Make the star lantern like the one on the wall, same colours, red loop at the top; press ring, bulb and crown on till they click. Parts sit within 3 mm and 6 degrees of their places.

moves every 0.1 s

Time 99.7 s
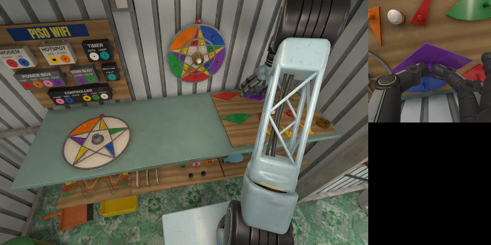C549 R610654444500600501400500510005t500485675i530600674m500514678r470600674e569533349

R447496480499511499500r500495502e465481483
R446500480499513500500i500497501r500495502e468483483
R447499479499515500500
R446499480499517499500
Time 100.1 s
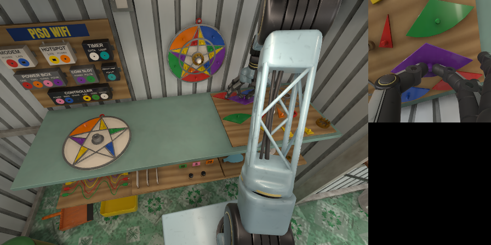C549 R587653436501600500404501529005t500485675i530595676m500514678r470595676e554525341

R446500480499517499500
R447500480500517499500
R447499479500518499500
R446499479500518500500
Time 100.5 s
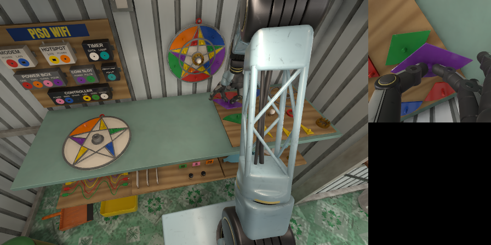C549 R564653427503600500415502553005t500485675i530595676m500514678r470595676e542519333

R446499480500518500500
R446499480500518499500
R446500480500517499500e474495483
R447500480500517500500
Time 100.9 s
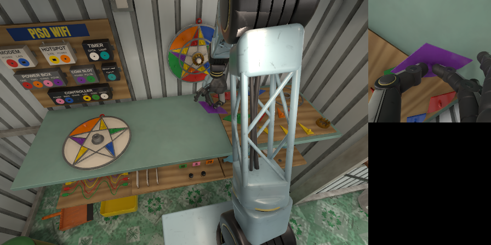C549 R541653418504600500432503574005t500485675i530595676m500514678r470595676e532516325

R447500480500518500500
R447499479500518499500
R446500479500517499500
R446500480500517499500
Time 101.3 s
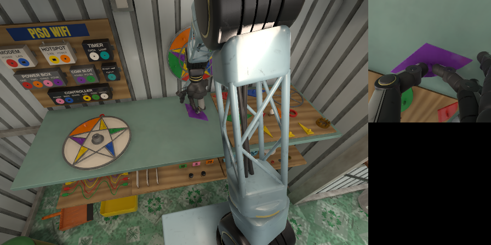C549 R518653410505600500454503589005t500485675i530595676m500514678r470595676e523514318

R447500480500518499500e487498489
R446499480500518500500e494498492
R447499480501518500500e496499495
R447500480501518499500e497500498
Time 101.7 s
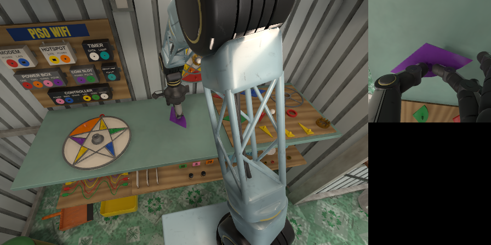C549 R494653401506600499480502598005t500485675i530595676m500514678r470595676e518514314

R446500480501518499500e494501500
R447499480501518500500e493503502
R446500479501518500500e493504504
R447500480501517500500e491505506
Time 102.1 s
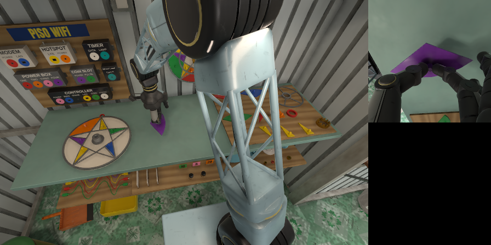C549 R471653392508600499507501600005t500485675i530595676m500514678r470595676e515515314

R447500480501516500500e489506507
R447500480500514500500e488508509
R447500480500511500500e486510510
R446502480501508500500e486511513
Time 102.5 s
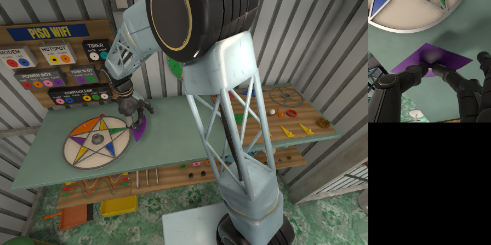C549 R448653384509600498527500596005t500485675i530595676m500514678r470595676e510518318

R448506480501506500500e485513516
R456516484500504500500e483517519
R466526487e482518519
R481528492e486515515
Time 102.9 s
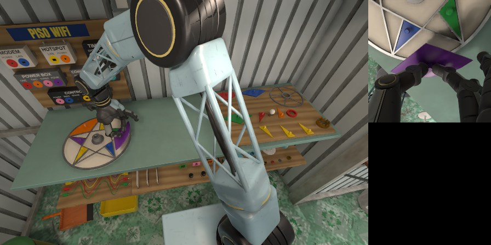C549 R429659376510600498533498594005t500485675i530595676m500514678r470595676e502525325

R494522497
R500512500
hold
R501500500500500501500
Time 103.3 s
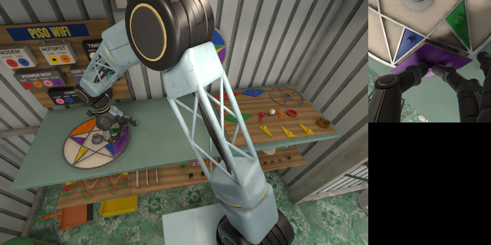C549 R427666376509600498533499594005t500485675i530595676m500514678r470595676e499528328

hold
hold
hold
R499503501501500500500
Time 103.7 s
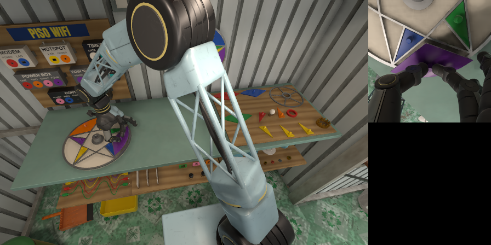C549 R427666376508600498533499594005t500485675i530595676m500514678r470595676e500528328

R498507501
R499508500
R500507500e501503507
R501504500e503503507
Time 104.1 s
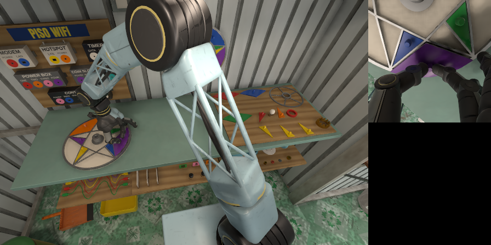C549 R426669376509600499533498594005t500485675i530595676m500514678r470595676e499529329

R500503501
R499502500
R498501500
R500501500500500503500
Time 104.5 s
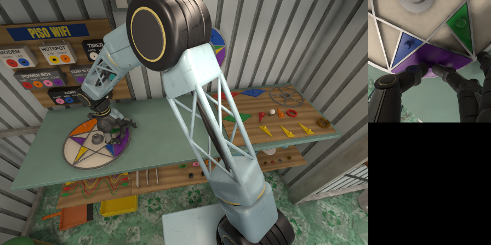C549 R426670376508600499533498594005t500485675i530595676m500514678r470595676e499530330

R501502500501500505500
R502503500501500506500
R502503500501500506500
hold
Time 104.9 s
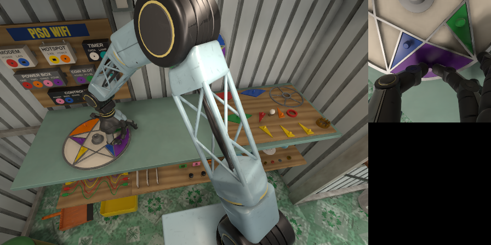C549 R427671376500600500533500594005t500485675i530595676m500514678r470595676e502528330

hold
hold
hold
Rt500511496m500483493
R500501499t500504499m500494498
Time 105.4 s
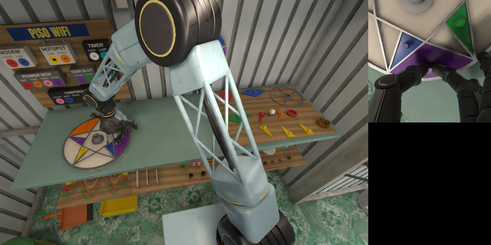C549 R427671376500600500533500594006t500485676i530595676m500514678r470595676e503528330

Rt500499500m500501500
R500500500
R500499500t500499500
Rt500499500m500500499
R500498500t500497499m500502499
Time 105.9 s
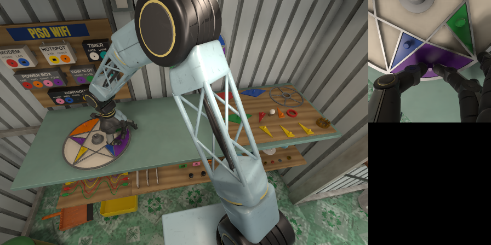C549 R426671376500600500533500594010t500483676i530595676m500517678r470595676e503528330

R500495500t500492499i500510495m500507499r500510495
R501488500t500489500i500519489m500510500r500517491
R502480501i500520488m500508501r500517491
R507469502i500518488m500504501r500516489
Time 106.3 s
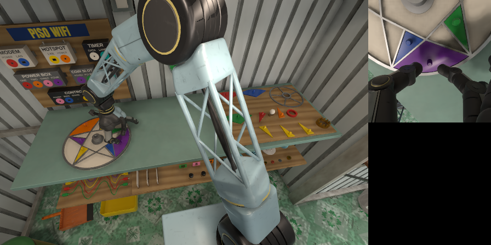C549 R427665376500600500533500594029t500473676i530614666m500526678r470611667e505526328

R515462504i500511492r500514490
R531467508i500508494r500511491
R546479512
R553491515
